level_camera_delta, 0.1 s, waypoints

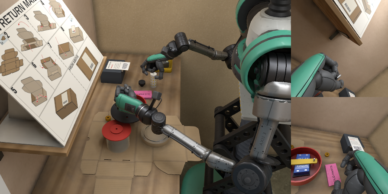R 27 713 1031, -15 97 -20, -81 0 58, 22, tips 16 21 106, 17 73 108, 6 44 74, -10 40 66, -21 39 60. L -83 629 858, -15 0 99, 98 14 15, 0, tips 9 -38 125, 20 -38 72, 6 -37 71, -9 -37 59, -22 -38 55. Base. Camera 839, 0 62 78, 100 0 0

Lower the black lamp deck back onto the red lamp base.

R500500500500500500513t501490513i500514514m499504522r500500499l501500499 L500499500500500500500t500479493i501503500m501504499r500500500l500500500 B500500500
